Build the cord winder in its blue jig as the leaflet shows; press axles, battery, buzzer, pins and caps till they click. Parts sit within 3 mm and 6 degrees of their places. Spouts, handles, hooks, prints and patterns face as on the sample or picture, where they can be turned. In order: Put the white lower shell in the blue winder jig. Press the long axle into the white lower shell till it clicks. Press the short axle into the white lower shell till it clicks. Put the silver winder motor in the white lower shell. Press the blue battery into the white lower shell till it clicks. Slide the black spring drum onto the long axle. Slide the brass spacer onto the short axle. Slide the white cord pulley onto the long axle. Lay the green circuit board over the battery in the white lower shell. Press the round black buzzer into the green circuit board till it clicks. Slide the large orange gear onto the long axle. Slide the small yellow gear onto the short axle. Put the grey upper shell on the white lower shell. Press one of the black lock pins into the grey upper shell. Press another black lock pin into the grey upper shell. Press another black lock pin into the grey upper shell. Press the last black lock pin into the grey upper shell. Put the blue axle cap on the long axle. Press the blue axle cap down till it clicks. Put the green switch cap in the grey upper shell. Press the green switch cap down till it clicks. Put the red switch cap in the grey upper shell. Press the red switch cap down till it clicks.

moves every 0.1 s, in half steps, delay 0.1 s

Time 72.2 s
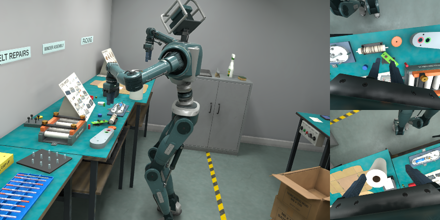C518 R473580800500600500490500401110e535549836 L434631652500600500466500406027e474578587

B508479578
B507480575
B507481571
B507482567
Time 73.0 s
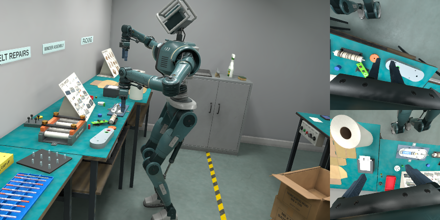C518 R432580780500600500531500405110e473549838 L456631629500600500507500400027e519578586

B503489541
B503491535
B503492529
B502494522
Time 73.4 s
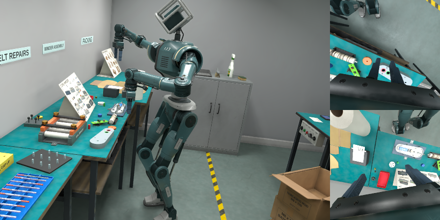C518 R421580771500600500543500410110e455549833 L465631624500600500519500402027e532578589

B501496515
B501498509
hold
hold
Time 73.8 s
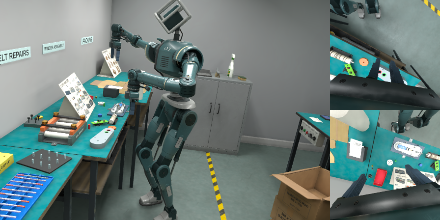C518 R418580767500600500547500412110e448549831 L468631623500600500524500403027e537578591

hold
hold
hold
R486514505500508500500
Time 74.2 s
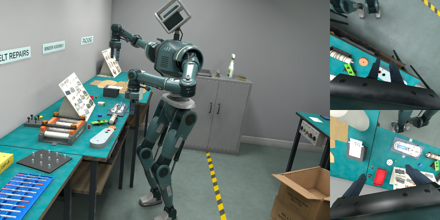C518 R417580767500600500548500412110e448549831 L468631623500600500524500403027e537578591

R473528510500516500500
R457544516498524500500
R446556520500530500500
R439564522500534500500
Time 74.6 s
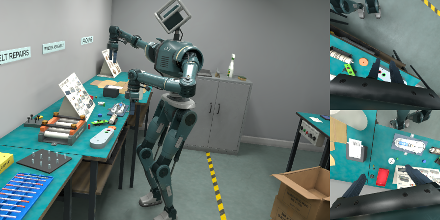C518 R412585768500600500538500408110e448551831 L468631622500600500524500403027e537578591

R437568522500536500500
R437570522500536500500
R437570524500536502500e484504490 Le500498500
R435570523500536502500e481504487
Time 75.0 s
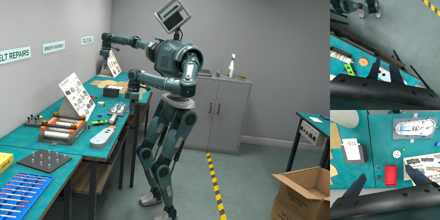C518 R399600773501600499513499401110e447551830 L468631623500600500524500403027e537578591

R432576525500538502500e474500481
R433574523500536502500e470496478
R437572522500536500500e465500473
R437572522500536500500e459500465
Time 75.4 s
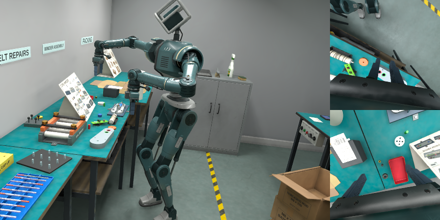C518 R385615777500600499487499401110e442551826 L468631623500600500524500403027e537578591

R435574521500536502500
R435574523501536502500
R437574524501536502500
R435576523500536502500e453530447
